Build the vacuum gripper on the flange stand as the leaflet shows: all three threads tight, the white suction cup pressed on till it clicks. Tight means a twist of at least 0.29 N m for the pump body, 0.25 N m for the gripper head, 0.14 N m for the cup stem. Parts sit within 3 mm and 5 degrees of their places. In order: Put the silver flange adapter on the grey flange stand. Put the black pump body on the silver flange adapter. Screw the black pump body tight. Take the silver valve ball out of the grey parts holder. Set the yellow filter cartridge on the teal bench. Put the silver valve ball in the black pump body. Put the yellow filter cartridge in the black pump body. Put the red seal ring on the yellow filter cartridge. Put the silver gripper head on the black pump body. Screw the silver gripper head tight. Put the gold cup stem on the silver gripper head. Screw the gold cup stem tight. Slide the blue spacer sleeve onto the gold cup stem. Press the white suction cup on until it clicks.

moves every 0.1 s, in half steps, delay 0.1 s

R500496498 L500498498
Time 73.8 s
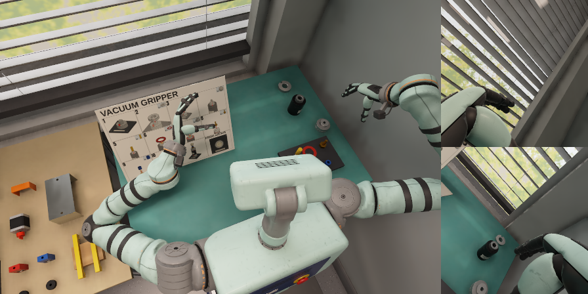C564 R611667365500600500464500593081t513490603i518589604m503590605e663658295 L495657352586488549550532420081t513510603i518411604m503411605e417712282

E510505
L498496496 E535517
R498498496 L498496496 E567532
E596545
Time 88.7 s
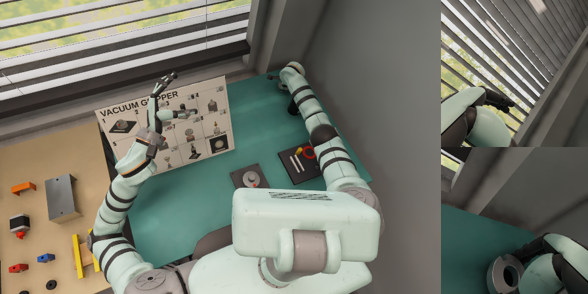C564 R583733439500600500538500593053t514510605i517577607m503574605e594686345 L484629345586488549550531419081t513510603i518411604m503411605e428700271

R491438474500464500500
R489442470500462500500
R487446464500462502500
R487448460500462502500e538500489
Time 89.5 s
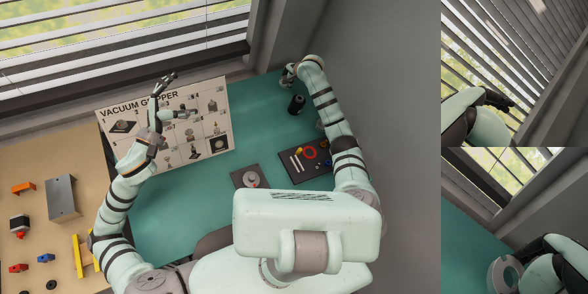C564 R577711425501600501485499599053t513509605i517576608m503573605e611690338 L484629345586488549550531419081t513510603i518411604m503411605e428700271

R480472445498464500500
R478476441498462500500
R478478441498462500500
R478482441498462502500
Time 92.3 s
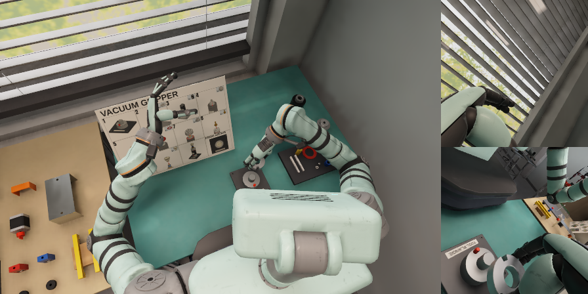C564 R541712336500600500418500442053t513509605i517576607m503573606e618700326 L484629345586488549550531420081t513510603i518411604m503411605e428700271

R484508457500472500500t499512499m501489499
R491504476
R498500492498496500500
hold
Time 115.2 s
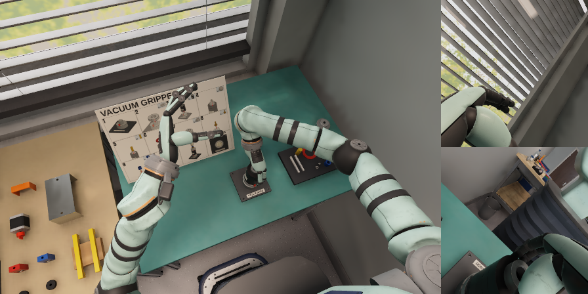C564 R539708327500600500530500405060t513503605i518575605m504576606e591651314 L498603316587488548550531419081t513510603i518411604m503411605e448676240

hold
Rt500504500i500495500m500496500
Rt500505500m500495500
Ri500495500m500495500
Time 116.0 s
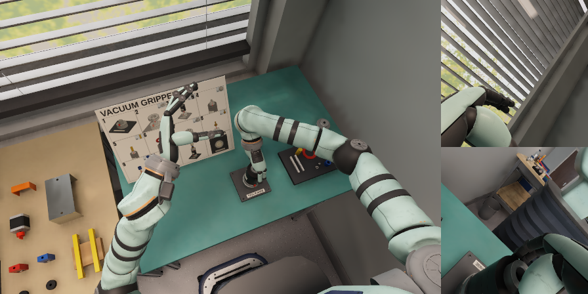C564 R539708327500600500530500404053t513504605i518569605m503569606e591651314 L498603316587488548550531419081t513510603i518411604m503411605e448676240

Rt500514500i499494500m500498499
R500498498500508500500t501516499i500492499m500496499
R502496498500528500500
R502496496500550500500i500490499m500495499
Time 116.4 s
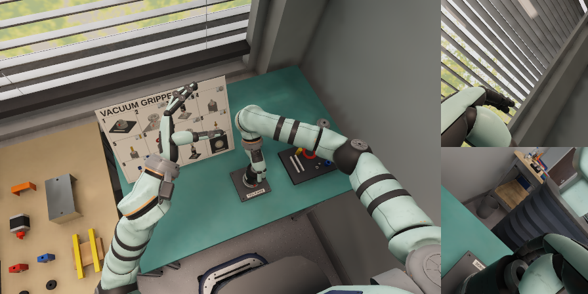C564 R539708328500600500524500403050t513507605i518569605m503570605e591651314 L498603316587488548550531419081t513510603i518411604m503411605e448676240

R500498496500576500500
R500498496500594502500i499491499e572514497
R502496498498598502500
R502496500498598502500
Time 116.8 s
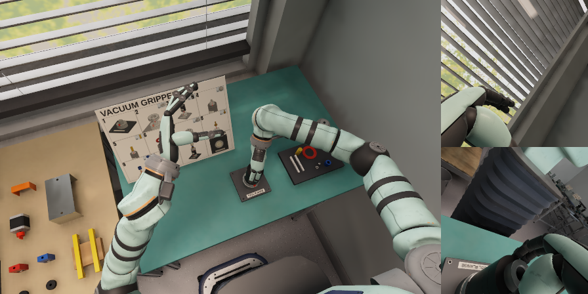C564 R539708327501600501464501407050t513507605i518569605m503569605e603653314 L498603316587488548550531419081t513510603i518411604m503411605e448676240

R500498500500600502500
R500498500500600502500
R502498500500598502500
R502498502500598500500
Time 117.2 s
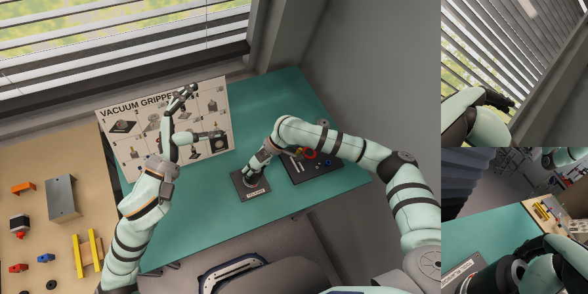C564 R538708327501600500409501458050t513507605i518570605m503570605e621656309 L498603316587488548550531419081t513510603i518411604m503411605e448676240

R502498502500600500500e545502480
R502498500500600502500
R504498500502598502500
R504498500502598502500
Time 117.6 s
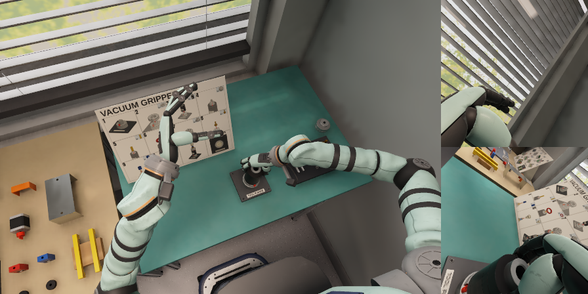C564 R538708327501600499403501523050t514508605i518570605m503570605e631657304 L498603316587488548550531419081t513510603i518411604m503411605e448676240

R502498500502600500500
R504498502502600500500
R504498502502600500500
R504498500502600498500
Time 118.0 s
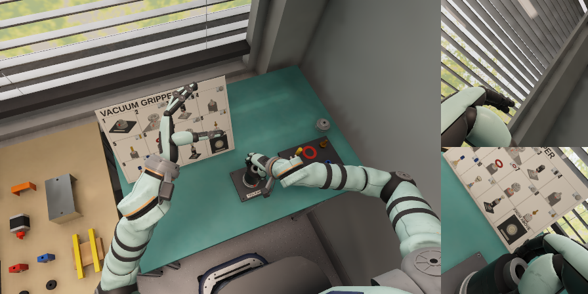C564 R538708328499600499454500589050t515508605i519570605m503570605e626668300 L498603316587488548550531419081t513510603i518411604m503411605e448676240

R504498500502600498500
R504498500502600498500t497513499i498489499
R502496500502598500500e361582398
R504496500502594498500
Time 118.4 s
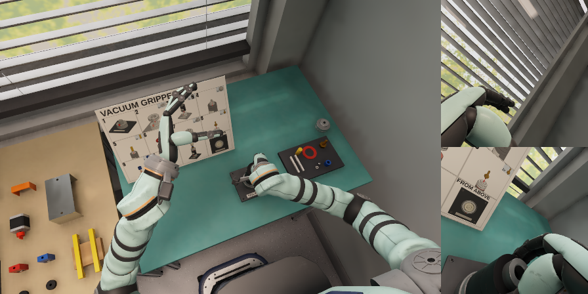C564 R538708328498600500529501596050t514506605i518568605m503568605e605685289 L498603316587488549550531419081t513510603i518411604m503411605e448676240

R506498498502582498500t500516499i500492500
R504498496502558496500
R504498496500528496500
hold
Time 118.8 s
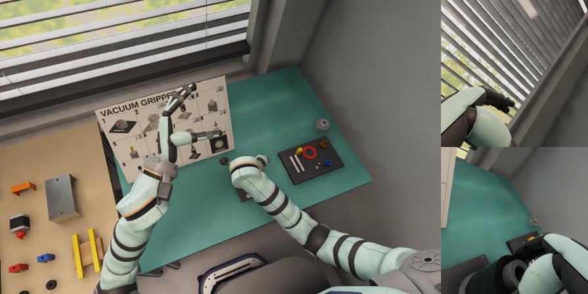C564 R539708328500600500574500568050t513506605i519568606m503568605e577693269 L497603316587488548550531419081t513510603i518411604m503411605e448676240

R506498498502500500500
hold
R504498498
Rt500509499i499495499m500498500
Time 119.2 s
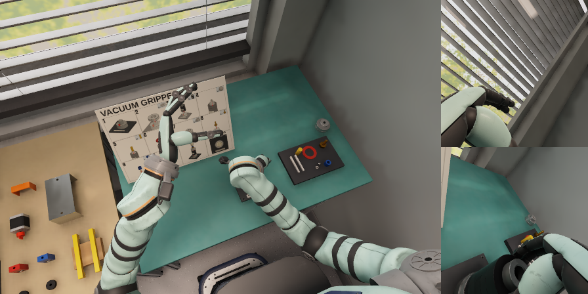C564 R539708328500600501575500567050t514506605i519568606m503568605e575692268 L498603316587488548550531419081t513510603i518411604m503411605e448676240

R504498498500496500500t500501500i500499500m500499500
R504498498500488500500t500499500i500501500m500501500
R502498500500472500500t499499500i500501500m500502500
R502496500500452500500t499498500i500502500m500503500
R500496502500426502500t499498500i500503500m500503500
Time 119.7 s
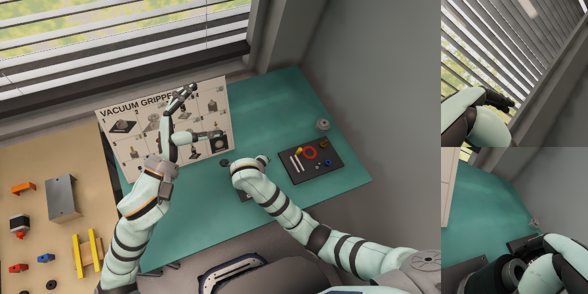C564 R539709328500600501567499574053t514504605i519570606m503569605e580693270 L498603316587488548550531419081t513510603i518411604m503411605e448676240

R500498500498406502500t499497500i500503500m500503500
R502498498496400500500i500503500m500503500
R502498498496400500500t500501500i499503500m500504500
R502498498496398500500t500502500
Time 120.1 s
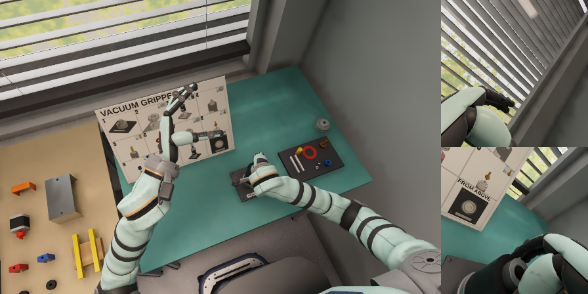C564 R539709328500600501509499600060t513501605i519573606m503573605e607686288 L498603316587488548550531419081t513510603i518411604m503411605e448676240

R500496496498398502500
R500494496498400502500
R500494496498400502500
R500494498498398504500
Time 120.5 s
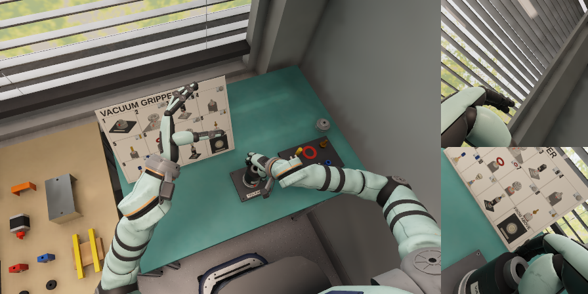C564 R539709328501600501438500578060t513503604i518575606m503576605e626670298 L498603316587488548550531419081t513510603i518411604m503411605e448676240

R502496498498400502500
R502496500498400502500
R500494500498400502500
R498492500498402502500
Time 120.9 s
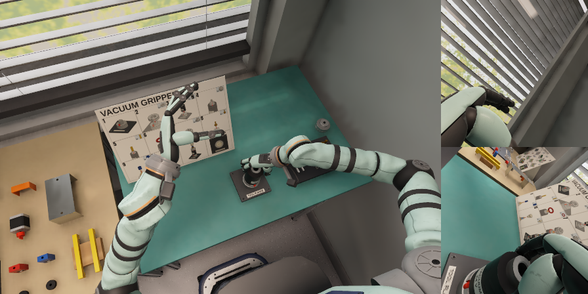C564 R539709328501600500401501513061t513503604i518576606m503576605e631657305 L498603316587488549550531419081t513510603i518411604m503411605e448676240

R498494498498402502500
R500494498498400502500
R500494498498400502500
R500496496500400500500
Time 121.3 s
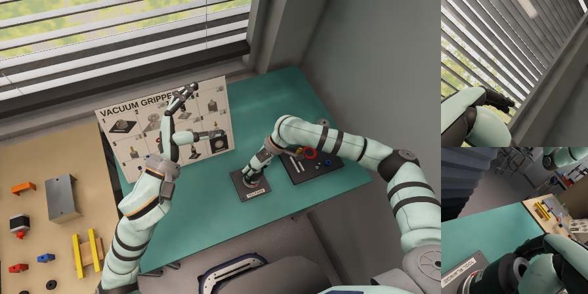C564 R539709328500600500419500441061t513503604i518576606m503576605e620655310 L498603316587488549550531419081t513510603i518411604m503411605e448676240

R500496498500400500500
R500494498500402500500
R500494498500408500500
R500494498502420500500
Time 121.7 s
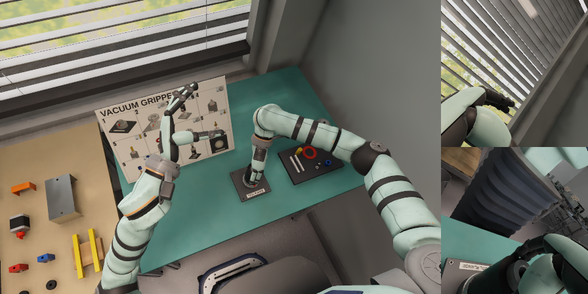C564 R540709327500600499482499402061t513503604i518576606m503576605e601652314 L498603316587488549550531419081t513510603i518411604m503411605e448676240

R500496498502440500500
R500496500500468498500
R502496500
hold
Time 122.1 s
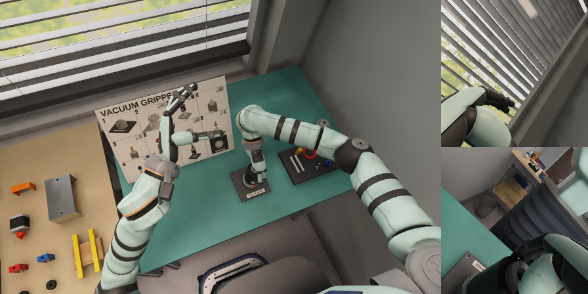C564 R539709328501600499527499404061t513503604i518576606m503576605e591650314 L498603316587488549550531419081t513510603i518411604m503411605e448676240

hold
hold
hold
R504498498
